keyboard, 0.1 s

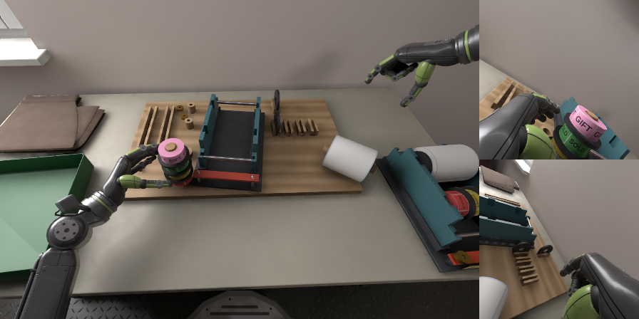R 353 326 471, -18 98 6, -69 -17 71, 56, tips 15 -2 124, 15 95 125, 6 44 74, -10 40 66, -22 39 60. L -188 444 334, 91 18 37, 33 21 -92, 89, tips 15 5 125, 21 -98 125, 4 -99 125, -12 -99 122, -28 -98 106. Base. Head 0 52. Camera 546, 0 78 62, 100 0 0

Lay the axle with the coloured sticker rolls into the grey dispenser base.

R> x1 L> d9 f5 w3 x1
